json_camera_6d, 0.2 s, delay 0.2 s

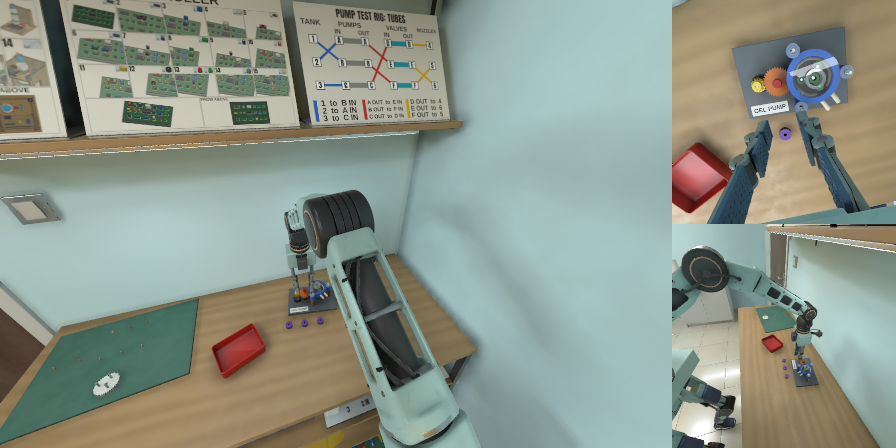R -117 231 822, 0 86 52, 97 -13 21, 35. Base. Camera 1535, 0 -85 -52
{"arm": {"position": [-0.117, 0.231, 0.822], "rotation": [-0.243, -0.501, 0.831, 0.970, -0.125, 0.208], "gripper": 0.035}, "base": [0.000, 0.000, 0.000]}

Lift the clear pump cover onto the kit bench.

{"arm": {"position": [-0.076, 0.200, 0.865], "rotation": [-0.172, -0.514, 0.841, 0.985, -0.088, 0.147], "gripper": 0.038}, "base": [0.000, 0.000, 0.000]}
